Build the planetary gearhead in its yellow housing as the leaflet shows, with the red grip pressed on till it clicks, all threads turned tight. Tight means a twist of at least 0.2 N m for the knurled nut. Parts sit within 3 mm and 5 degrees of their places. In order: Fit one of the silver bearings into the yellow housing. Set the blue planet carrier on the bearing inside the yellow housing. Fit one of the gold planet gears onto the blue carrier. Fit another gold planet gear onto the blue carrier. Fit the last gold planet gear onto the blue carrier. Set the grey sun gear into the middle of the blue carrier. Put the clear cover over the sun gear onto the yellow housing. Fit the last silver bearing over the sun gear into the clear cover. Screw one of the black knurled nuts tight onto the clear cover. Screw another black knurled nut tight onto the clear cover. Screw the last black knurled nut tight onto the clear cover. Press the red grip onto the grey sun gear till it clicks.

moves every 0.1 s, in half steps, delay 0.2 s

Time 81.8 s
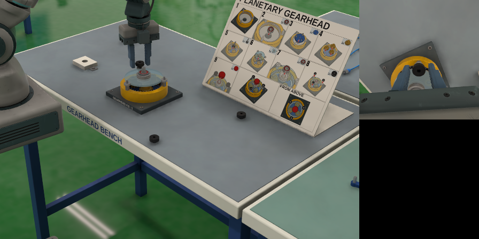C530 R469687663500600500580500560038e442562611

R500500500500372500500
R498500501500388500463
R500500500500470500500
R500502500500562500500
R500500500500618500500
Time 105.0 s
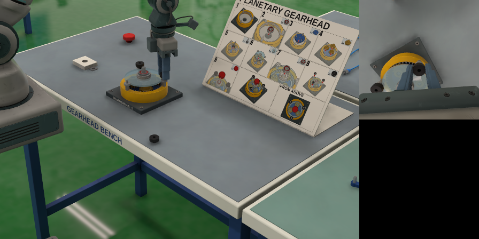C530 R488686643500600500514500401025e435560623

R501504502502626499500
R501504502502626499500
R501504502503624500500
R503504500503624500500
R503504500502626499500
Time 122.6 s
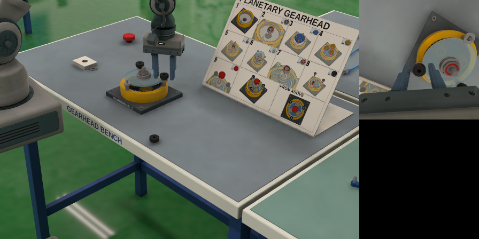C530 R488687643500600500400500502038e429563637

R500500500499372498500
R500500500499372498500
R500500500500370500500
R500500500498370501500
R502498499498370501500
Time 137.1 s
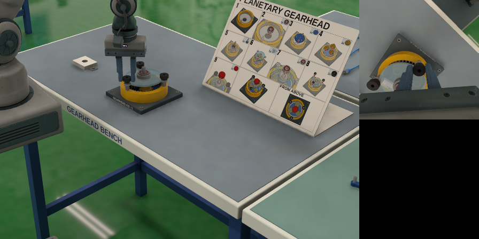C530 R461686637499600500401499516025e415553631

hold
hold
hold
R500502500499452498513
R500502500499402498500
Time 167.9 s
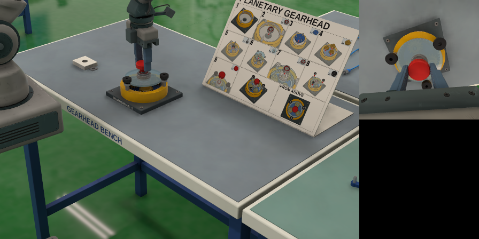C530 R472681648500600500551500414042e425554621

R500524500
hold
hold
R500518500
R500512500
R500506500
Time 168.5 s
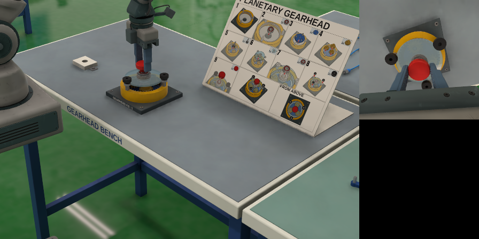C530 R473681648500600500551500414042e425554621

R500502500
hold
hold
R500502500500500500528
hold
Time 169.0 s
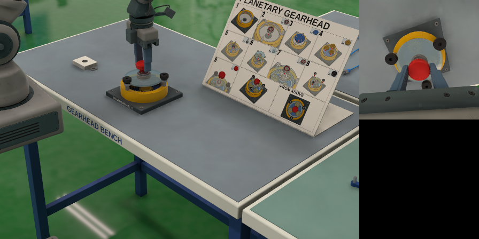C530 R473681648500600500551500414042e425554621

hold
hold
R500496500
R500482500
R499462498
R492434496
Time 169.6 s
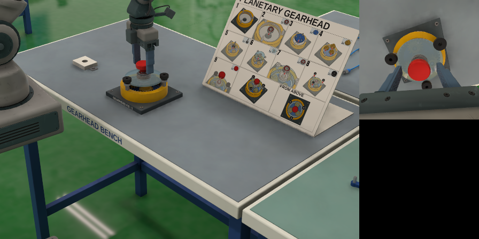C530 R473681648500600500551500414070e424553620

R486412491
R476402485
R473408481
R475430484
R482454489
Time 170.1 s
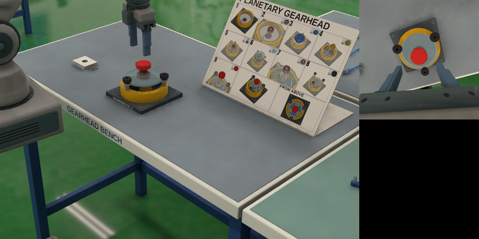C530 R470664646500600500551500414070e413547613

R491478494
hold
hold
hold
hold
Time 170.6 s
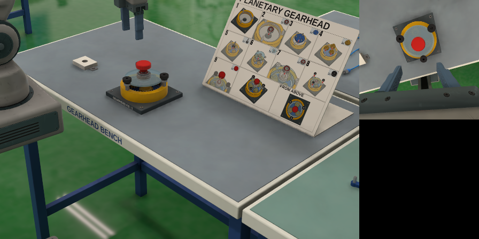C530 R466654644500600500551500414070e404544608

hold
hold
hold
hold
hold
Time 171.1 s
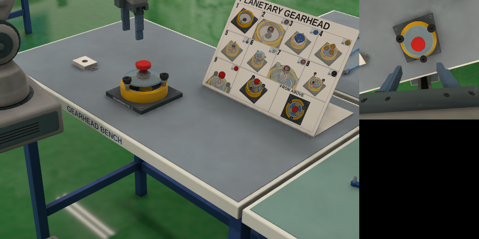C530 R466654644500600500551500414070e404544608

hold
hold
hold
hold
hold
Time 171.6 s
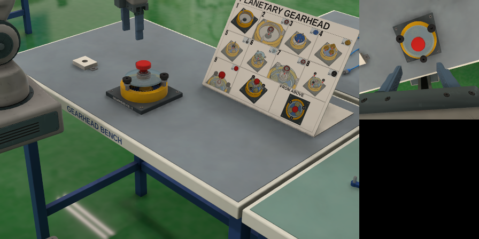C530 R466654644500600500551500414070e404544608

done
